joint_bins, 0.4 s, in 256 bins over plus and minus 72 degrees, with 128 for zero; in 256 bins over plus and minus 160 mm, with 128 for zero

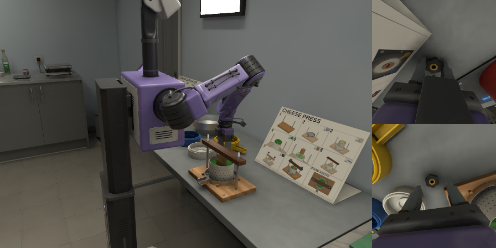R joints 117 3 49 102 -48 -58 -81, 410 14 66, -1 -1 -100, -7 -100 1, 61. L joints 115 74 27 63 -44 -70 -54, 430 659 17, 0 0 -100, -77 -63 -1, 40. Torso joints 772. Base. Camera -247 -1058 620, 37 87 -32, 92 -39 1

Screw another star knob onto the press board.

127 127 127 127 127 129 128 165 128 128 128 128 128 128 128 81 128 128 128 128
